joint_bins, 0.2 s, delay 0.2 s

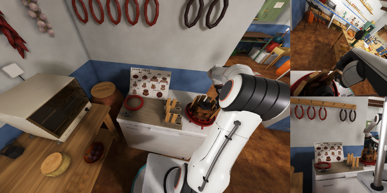R joints 16 25 91 -66 92 91, 563 -285 1056, 0 -3 -100, -50 -87 2, 8, tips 21 52 176, 33 82 178, 9 82 177, -14 61 80, -31 59 72. Torso joints 569. Base. Head 12 46. Camera 21 172 1637, 68 14 -72, 20 -98 0

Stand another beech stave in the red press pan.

128 129 128 128 127 129 0 128 128 128 128 128 128 128 128 128 128 128 128 128 128 128 128 128 128 128 128 128
